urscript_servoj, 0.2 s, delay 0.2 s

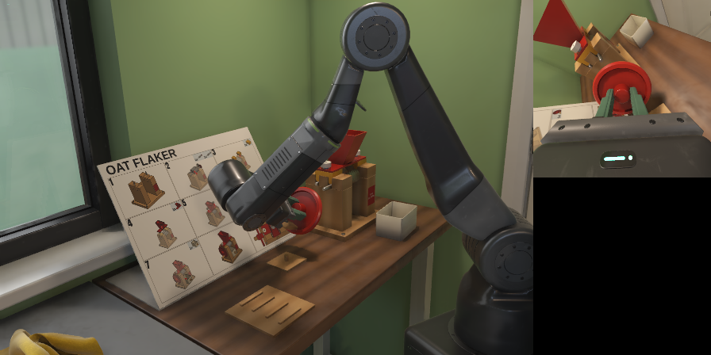R joints -58 39 96 -45 90 6, 431 210 113, 33 -80 -50, -82 1 -57, 29. Torso joints 358. Base. Camera -449 699 503, 86 -41 -30, -44 -90 -5
servoj([-1.0117, 0.6843, 1.6726, -0.7860, 1.5690, 0.1023])
rq_move(189)
set_torso([0.358])
set_base([0.000, 0.000, 0.0000])

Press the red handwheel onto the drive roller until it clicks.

servoj([-0.9972, 0.8516, 1.7094, -1.0150, 1.8340, 0.2113])
rq_move(255)
